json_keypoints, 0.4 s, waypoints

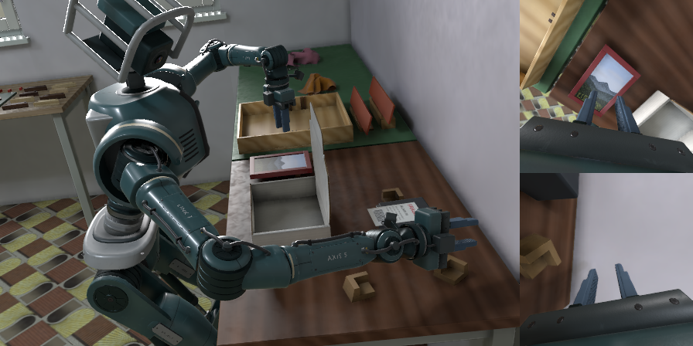R 691 -314 122, 92 34 -21, 11 28 95, 32. L 360 279 154, 1 0 -100, 42 -91 0, 32. Base. Camera 321 -1170 747, -3 89 -46, 99 -3 -12
{"right": {"points": [581.2, -355.4, 147.1, 688.1, -321.6, 96.9, 694.0, -306.8, 146.5]}, "left": {"points": [359.3, 278.4, 273.9, 371.4, 254.9, 153.9, 349.3, 302.4, 153.8]}, "base": [0.0, 0.0, 0.000]}

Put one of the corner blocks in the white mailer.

{"right": {"points": [606.2, -343.8, 125.6, 678.8, -308.0, 33.2, 713.3, -320.7, 70.2]}, "left": {"points": [360.4, 278.5, 273.7, 372.4, 254.9, 153.8, 350.3, 302.4, 153.6]}, "base": [0.0, -0.1, 0.000]}
